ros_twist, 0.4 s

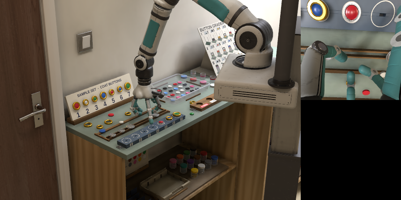R 528 -109 36, 0 0 -100, 97 24 0, 34, tips 0 -25 132, 112 -36 130, 15 20 132, -15 20 132, -113 -37 129. Base. Camera -89 1738 955, 28 -87 -40, -95 -30 -1

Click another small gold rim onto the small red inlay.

twist: {linear: {x: 0.200, y: -0.085, z: -0.007}, angular: {x: 0.00, y: 0.00, z: -0.16}}
gripper: {position: 0.035}
thumb: {thumb_x: 0.000, thumb_y: 0.000, thumb_z: 0.000}
index: {index_x: 0.000, index_y: 0.000, index_z: 0.000}
middle: {middle_x: 0.000, middle_y: 0.000, middle_z: 0.000}
ring: {ring_x: 0.000, ring_y: 0.000, ring_z: 0.000}
little: {little_x: 0.000, little_y: 0.000, little_z: 0.000}
cmd_vel: {linear: {x: 0.000, y: 0.000}, angular: {z: 0.000}}
